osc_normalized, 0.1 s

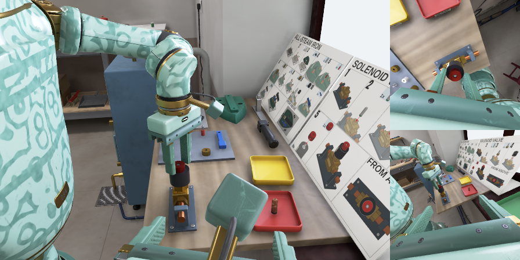R 434 -249 236, 17 92 -36, 98 -20 -4, 110. L 377 71 122, -1 -1 -100, -61 -80 1, 40. Camera 421 -467 465, -1 90 -45, 100 -1 -5

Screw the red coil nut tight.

[0.000, 0.000, 0.000, 0.000, 0.000, 0.000, -1.00, 0.005, 0.001, 0.047, 0.000, 0.000, 0.000, 0.27]
